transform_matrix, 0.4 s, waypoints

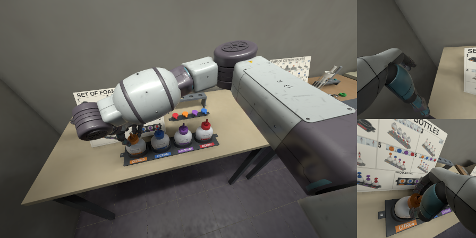R 606 104 121, -1 2 -100, 81 -58 -2, 39, tips 21 27 153, 34 86 154, 9 87 154. L 604 461 401, -1 0 -100, -73 -68 1, 119, tips 21 14 152, 30 -130 154, 6 -130 154. Base. Head -14 44. Camera 215 -20 577, 70 -18 -69, -25 -97 0
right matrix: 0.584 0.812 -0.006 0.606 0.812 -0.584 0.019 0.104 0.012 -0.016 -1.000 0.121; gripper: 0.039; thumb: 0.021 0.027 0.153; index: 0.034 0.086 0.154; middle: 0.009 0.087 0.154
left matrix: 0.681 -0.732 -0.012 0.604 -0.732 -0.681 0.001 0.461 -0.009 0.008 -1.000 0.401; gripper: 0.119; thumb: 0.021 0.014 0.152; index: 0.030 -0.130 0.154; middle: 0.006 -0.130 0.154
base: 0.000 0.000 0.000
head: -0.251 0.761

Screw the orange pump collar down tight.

right matrix: 0.835 0.550 -0.007 0.606 0.550 -0.835 -0.005 0.103 -0.009 0.000 -1.000 0.120; gripper: 0.025; thumb: 0.022 0.034 0.152; index: 0.033 0.083 0.154; middle: 0.009 0.083 0.153
left matrix: 0.681 -0.732 -0.012 0.604 -0.732 -0.681 0.000 0.461 -0.008 0.009 -1.000 0.401
